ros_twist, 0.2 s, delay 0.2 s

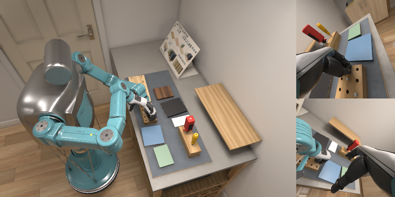R 462 1 257, 0 0 -100, 100 0 0, 96, tips 15 -12 123, 21 106 124, 4 106 125. L 515 79 61, 1 0 -100, -79 61 0, 0, tips 15 -40 125, 24 -52 125, 6 -54 125. Base. Camera 529 -694 1219, -2 63 -78, 100 4 0

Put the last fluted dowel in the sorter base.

right_twist: {linear: {x: 0.000, y: 0.000, z: 0.000}, angular: {x: 0.00, y: 0.00, z: 0.00}}
right_gripper: {position: 0.096}
right_thumb: {thumb_x: 0.000, thumb_y: 0.000, thumb_z: 0.000}
right_index: {index_x: 0.000, index_y: 0.000, index_z: 0.000}
right_middle: {middle_x: 0.000, middle_y: 0.000, middle_z: 0.000}
left_twist: {linear: {x: -0.001, y: 0.000, z: 0.035}, angular: {x: 0.00, y: 0.00, z: 0.00}}
left_gripper: {position: 0.000}
left_thumb: {thumb_x: 0.000, thumb_y: 0.000, thumb_z: 0.000}
left_index: {index_x: 0.000, index_y: 0.000, index_z: 0.000}
left_middle: {middle_x: 0.000, middle_y: 0.000, middle_z: 0.000}
cmd_vel: {linear: {x: 0.000, y: 0.000}, angular: {z: 0.00}}
